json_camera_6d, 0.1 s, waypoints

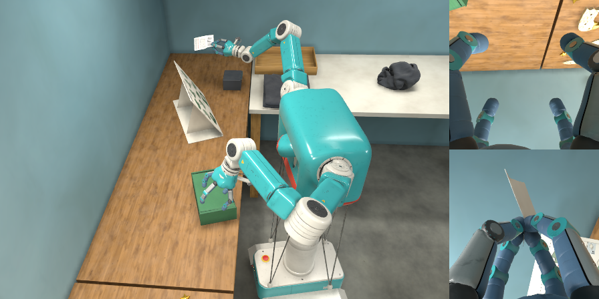R -60 -576 2038, -88 -34 32, -24 92 31, 0, tips 0 -5 124, 7 0 122, 0 6 122, -6 0 123. L -33 152 1223, -39 71 59, 62 67 -41, 90, tips 0 52 124, 51 0 123, 0 -51 123, -52 0 123. Base. Camera 2102, -4 -74 -67
{"right": {"position": [-0.060, -0.576, 2.038], "rotation": [0.399, -0.193, 0.896, -0.241, 0.921, 0.306], "gripper": 0.000, "thumb": [0.000, -0.005, 0.124], "index": [0.007, 0.000, 0.122], "middle": [0.000, 0.006, 0.122], "ring": [-0.006, 0.000, 0.123]}, "left": {"position": [-0.033, 0.152, 1.223], "rotation": [0.682, -0.208, 0.701, 0.621, 0.670, -0.406], "gripper": 0.090, "thumb": [0.000, 0.052, 0.124], "index": [0.051, 0.000, 0.123], "middle": [0.000, -0.051, 0.123], "ring": [-0.052, 0.000, 0.123]}, "base": [0.000, 0.000, 0.000]}

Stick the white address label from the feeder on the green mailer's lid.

{"right": {"position": [-0.076, -0.549, 2.008], "rotation": [0.422, -0.154, 0.894, -0.235, 0.933, 0.272], "gripper": 0.001, "thumb": [0.000, 0.015, 0.110], "index": [-0.013, 0.000, 0.108], "middle": [0.000, -0.013, 0.109], "ring": [0.019, 0.000, 0.105]}, "left": {"position": [-0.034, 0.152, 1.223], "rotation": [0.689, -0.205, 0.695, 0.617, 0.670, -0.414], "gripper": 0.089, "thumb": [0.000, 0.052, 0.124], "index": [0.051, 0.000, 0.124], "middle": [0.000, -0.052, 0.123], "ring": [-0.052, 0.000, 0.123]}, "base": [-0.001, 0.000, 0.000]}
